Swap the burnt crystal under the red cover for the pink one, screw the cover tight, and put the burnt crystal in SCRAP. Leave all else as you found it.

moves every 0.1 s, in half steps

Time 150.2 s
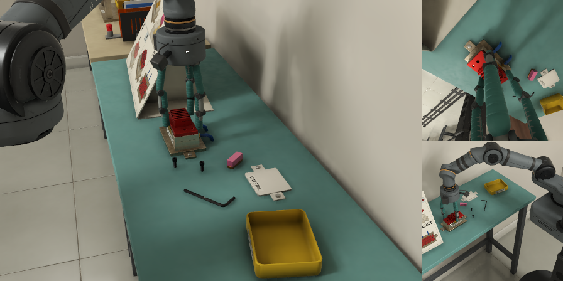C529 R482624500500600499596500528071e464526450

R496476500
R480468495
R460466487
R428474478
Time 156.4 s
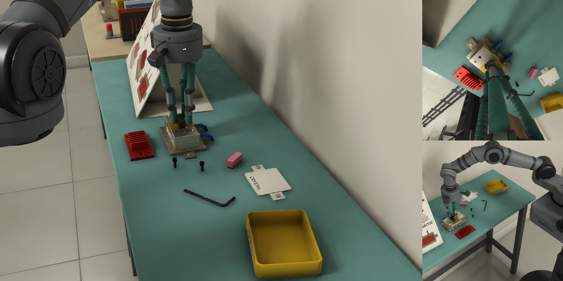C529 R481621500500600500596500528022e463524449

R513462469500512500500
R529468438500522500500
R544480412502526501500
R550496395499530502500
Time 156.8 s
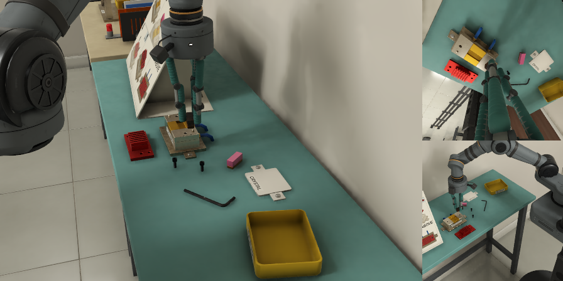C529 R488616485501600501599499512022e466515439

R550504391499532502500
R550504391499532502500
R550502391497532501500
R550504391498532499500
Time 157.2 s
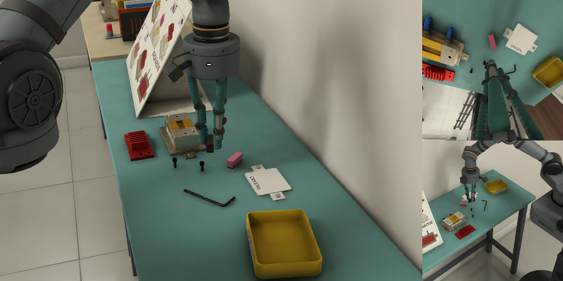C529 R499617461500600500599500487022e473509422

R549504393500530500500
R549504393500530500500e527492424
R552502392497532501500
R552504392497532501500
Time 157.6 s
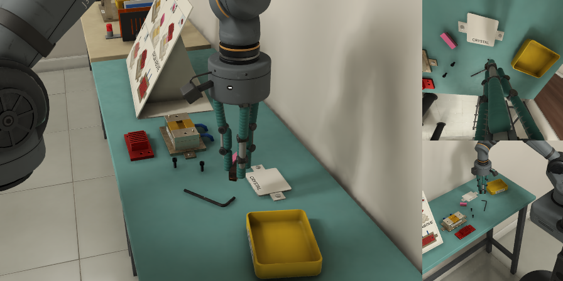C529 R511618437500600500593500464022e479507405

R552504392500532500500
R549504393500530500500
R549502397500528500500
R545504406498526499500
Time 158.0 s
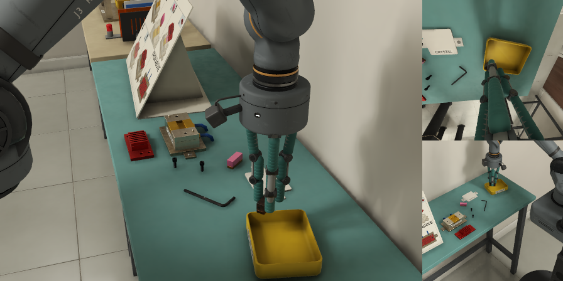C529 R522619414500600501583501444022e485506390

R530512437498518499500
R516516468498510499500
R505510489
R501504498
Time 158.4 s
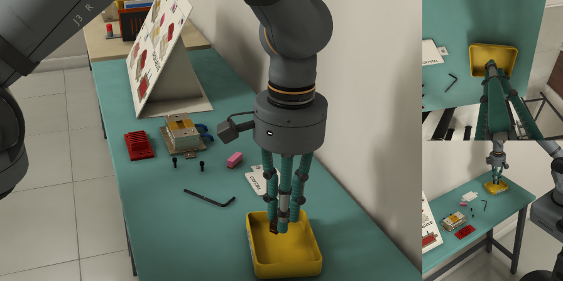C529 R525621407500600500579500438022e488507385

hold
hold
hold
R508514497
R512530495
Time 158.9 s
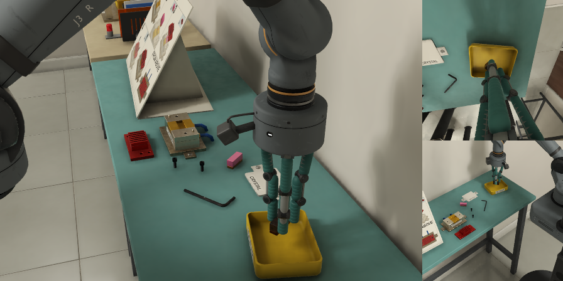C529 R526623407500600500579500438022e489508385

R511538496
R504538497502500501500
R500528500
R500518500
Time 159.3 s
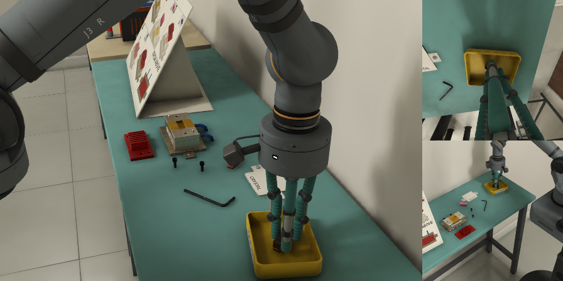C529 R527630406499600500579501438022e493513386

R500508500
hold
hold
R500504500500500500512
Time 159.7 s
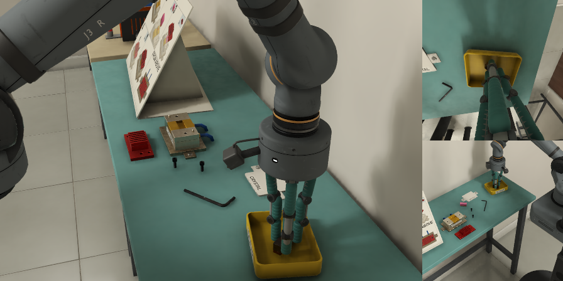C529 R527631406500600500579501438023e493514386

hold
hold
R500498500
hold
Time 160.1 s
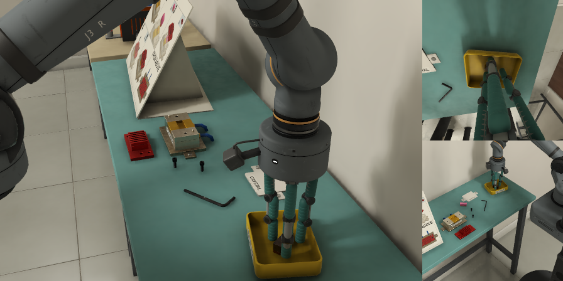C529 R527632406500600500579501438035e493514386

hold
hold
R500466500
R498438504
R494450526
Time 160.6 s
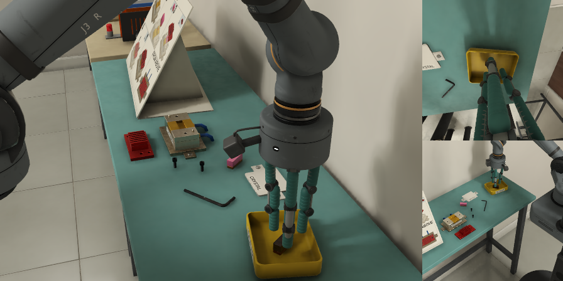C529 R527625406500600501579500438035e491509385

R487480552500500500518
R483498583
R478500603
R475500608e486516569
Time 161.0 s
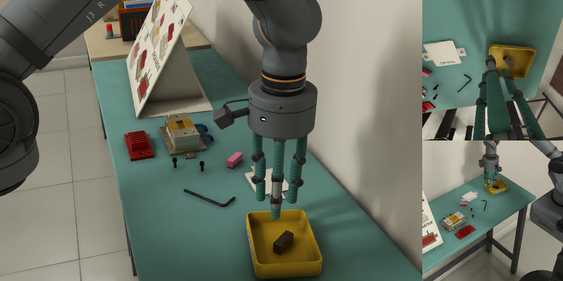C529 R523622423500600501579501438049e488509395

R473500607498500499500e486522573
R476500606
R477500609
R477500609
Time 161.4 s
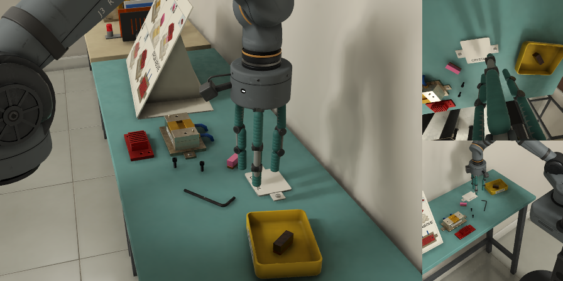C529 R517622447500600500579500438053e485514412

R475500608
R476500602
R478502592
R486508564
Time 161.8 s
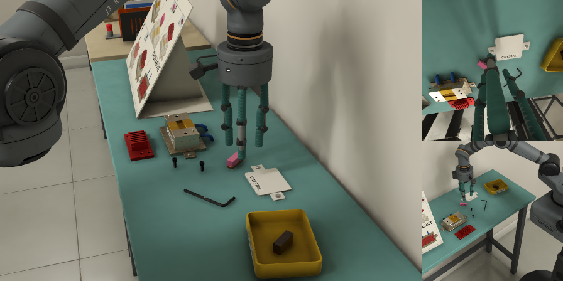C529 R512622469500600500579500438053e482520428

R493512532
R499508511
hold
hold
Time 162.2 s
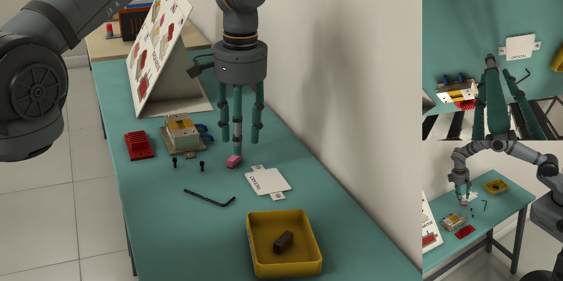C529 R511624473500600500579500438053e481522431

hold
hold
R496510494500490500487
R495522488500482500500
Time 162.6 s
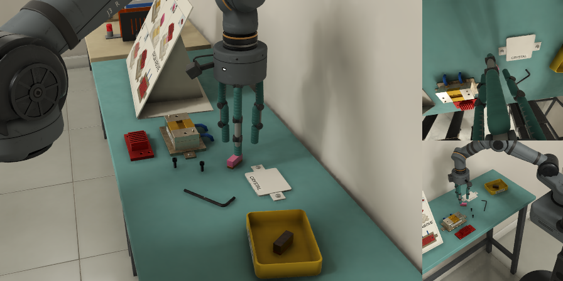C529 R511625473500600500580500441053e481522431

R496528491500486500500
R497528496
R496528498500498500500
R498522499
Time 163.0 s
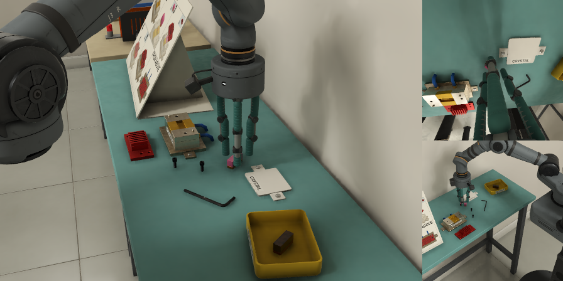C529 R510631472500600500584500446040e481525431

R501512498
hold
hold
R500500500500500500479
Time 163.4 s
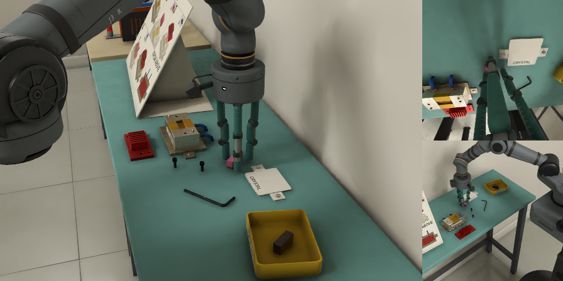C529 R510632472500600500584500446040e482526431

hold
hold
hold
hold
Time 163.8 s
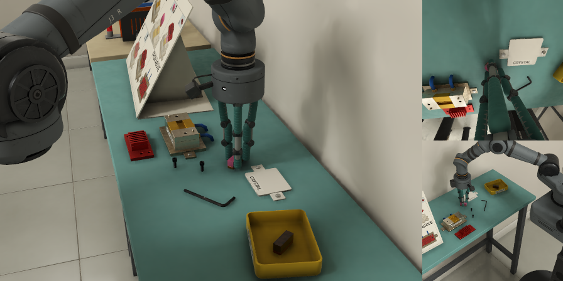C529 R510632472500600500584500446023e482526431

hold
hold
R499500502500500500494
hold
hold
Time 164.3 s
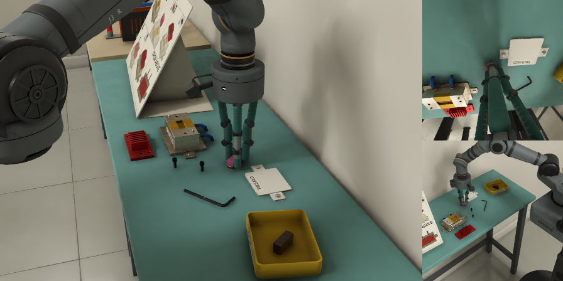C529 R510632472500600500584500446022e482526431

hold
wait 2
R501480498
R500458500500496500500
R492430507500478500500
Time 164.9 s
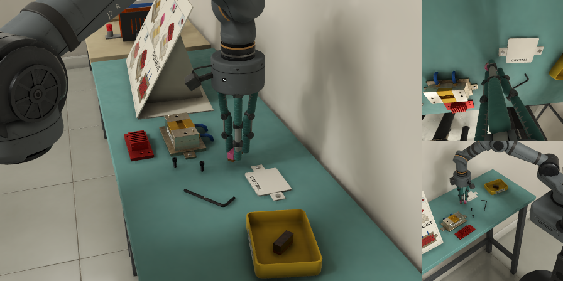C529 R510626472500600500586500449022e481523430

R479416521500458500500
R452440547499446502500
R427478571499442502500
R415500585498442499500
